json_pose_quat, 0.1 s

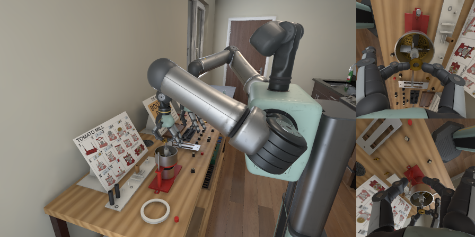R 430 -251 254, 0 1 -100, -87 49 1, 30, tips 0 -25 145, 23 101 131, 0 22 146, -23 101 131. L 500 -93 219, 0 1 -100, 100 1 0, 21, tips 0 21 129, 23 -86 142, 0 -18 130, -23 -78 145. Base. Camera 154 705 676, 31 -88 -36, -94 -33 1
{"right": {"position": [0.430, -0.251, 0.254], "rotation": [0.002, -0.507, 0.862, 0.005], "gripper": 0.030, "thumb": [0.000, -0.025, 0.145], "index": [0.023, 0.101, 0.131], "middle": [0.000, 0.022, 0.146], "ring": [-0.023, 0.101, 0.131]}, "left": {"position": [0.500, -0.093, 0.219], "rotation": [0.003, -0.702, -0.712, -0.002], "gripper": 0.021, "thumb": [0.000, 0.021, 0.129], "index": [0.023, -0.086, 0.142], "middle": [0.000, -0.018, 0.130], "ring": [-0.023, -0.078, 0.145]}, "base": [0.000, 0.000, 0.000]}

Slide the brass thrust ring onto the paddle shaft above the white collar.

{"right": {"position": [0.430, -0.250, 0.254], "index": [0.023, 0.104, 0.128], "middle": [0.000, 0.023, 0.146], "ring": [-0.023, 0.104, 0.128]}, "left": {"position": [0.497, -0.097, 0.216], "rotation": [0.003, -0.702, -0.712, 0.000], "gripper": 0.006, "thumb": [0.000, 0.017, 0.128], "middle": [0.000, -0.012, 0.128]}}
